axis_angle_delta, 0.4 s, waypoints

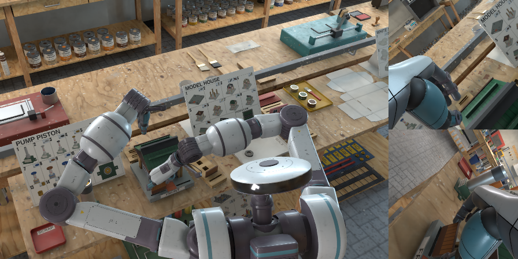R 531 317 85, 36 13 -92, -33 94 1, 42, tips 20 15 153, 22 99 155, 8 56 78. L 664 359 304, 0 -1 -100, -100 -1 0, 18, tips 21 -39 153, 34 -77 154, 9 -77 154. Camera -663 388 1449, 74 -14 -66, -16 -99 3

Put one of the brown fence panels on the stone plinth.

right position: 0.1 0.1 -0.6; rotation: 0.88 0.36 -0.31 1.7; gripper: 2.7; thumb: 0.2 1.2 0.0; index: 0.1 -1.2 -0.1; middle: 0.0 -0.1 0.1
left position: 0.0 0.0 0.1; gripper: 1.8; thumb: 0.0 0.1 0.0; index: 0.0 0.0 0.0; middle: 0.0 0.0 0.0
